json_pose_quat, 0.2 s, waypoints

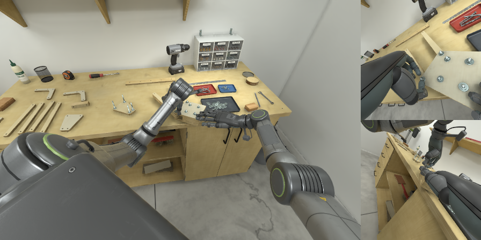R 682 243 910, -4 38 -92, -9 92 38, 27, tips 66 123 89, 30 164 123, 5 172 131, -20 166 123, -47 145 104. L 645 467 962, 0 0 -100, -47 -88 -1, 8, tips 21 -37 128, 21 -75 129, 8 -51 88, -12 -48 79, -25 -47 70. Camera 122 51 1545, 58 42 -70, 59 -81 0
{"right": {"position": [0.682, 0.243, 0.910], "rotation": [0.008, 0.049, -0.979, -0.196], "gripper": 0.027, "thumb": [0.066, 0.123, 0.089], "index": [0.030, 0.164, 0.123], "middle": [0.005, 0.172, 0.131], "ring": [-0.020, 0.166, 0.123], "little": [-0.047, 0.145, 0.104]}, "left": {"position": [0.645, 0.467, 0.962], "rotation": [0.003, -0.970, 0.242, -0.001], "gripper": 0.008, "thumb": [0.021, -0.037, 0.128], "index": [0.021, -0.075, 0.129], "middle": [0.008, -0.051, 0.088], "ring": [-0.012, -0.048, 0.079], "little": [-0.025, -0.047, 0.070]}}

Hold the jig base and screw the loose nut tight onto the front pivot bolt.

{"right": {"position": [0.681, 0.243, 0.906], "rotation": [0.010, 0.050, -0.982, -0.183], "gripper": 0.012, "index": [0.030, 0.165, 0.122], "middle": [0.005, 0.164, 0.138], "ring": [-0.019, 0.166, 0.123]}, "left": {"position": [0.645, 0.467, 0.961], "rotation": [0.003, -0.970, 0.243, 0.001], "gripper": 0.009, "thumb": [0.021, -0.036, 0.128], "index": [0.021, -0.074, 0.129]}}
